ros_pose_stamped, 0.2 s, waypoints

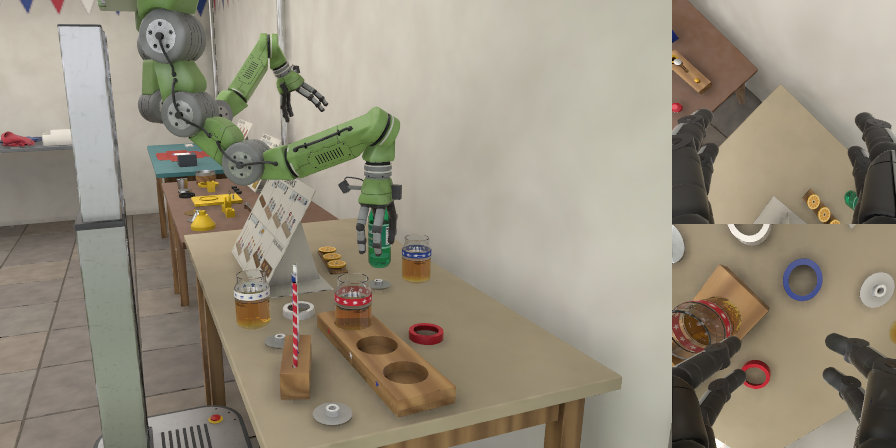R 468 -446 174, -1 0 -100, 66 75 -1, 77, tips 18 -47 146, 18 46 146, -18 47 146, -18 -47 146. L 552 381 415, 51 13 -85, 63 -73 26, 126, tips 18 74 147, 18 -74 147, -18 -74 147, -18 74 147. Base. Camera -25 -1591 543, 32 91 -25, 94 -33 -1
right_pose: {position: {x: 0.4678, y: -0.4459, z: 0.1736}, orientation: {x: -0.352, y: -0.936, z: 0.002, w: 0.004}}
right_gripper: {position: 0.0772}
right_thumb: {thumb_x: 0.0181, thumb_y: -0.0468, thumb_z: 0.1460}
right_index: {index_x: 0.0184, index_y: 0.0464, index_z: 0.1465}
right_middle: {middle_x: -0.0184, middle_y: 0.0467, middle_z: 0.1463}
right_ring: {ring_x: -0.0184, ring_y: -0.0467, ring_z: 0.1465}
left_pose: {position: {x: 0.5517, y: 0.3812, z: 0.4148}, orientation: {x: 0.890, y: 0.363, z: 0.273, w: 0.036}}
left_gripper: {position: 0.1261}
left_thumb: {thumb_x: 0.0184, thumb_y: 0.0740, thumb_z: 0.1466}
left_index: {index_x: 0.0184, index_y: -0.0740, index_z: 0.1466}
left_middle: {middle_x: -0.0184, middle_y: -0.0741, middle_z: 0.1465}
left_ring: {ring_x: -0.0184, ring_y: 0.0740, ring_z: 0.1466}
base: {forward: 0.0000, left: 0.0000, turn_left: 0.000}

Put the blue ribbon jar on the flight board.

right_pose: {position: {x: 0.5096, y: -0.4066, z: 0.1736}, orientation: {x: -0.339, y: -0.941, z: 0.000, w: 0.001}}
right_gripper: {position: 0.0776}
right_thumb: {thumb_x: 0.0181, thumb_y: -0.0469, thumb_z: 0.1460}
right_index: {index_x: 0.0184, index_y: 0.0469, index_z: 0.1464}
right_middle: {middle_x: -0.0184, middle_y: 0.0472, middle_z: 0.1462}
right_ring: {ring_x: -0.0184, ring_y: -0.0464, ring_z: 0.1465}
left_pose: {position: {x: 0.5513, y: 0.3811, z: 0.4150}, orientation: {x: 0.890, y: 0.363, z: 0.273, w: 0.036}}
base: {forward: 0.0000, left: 0.0001, turn_left: 0.000}
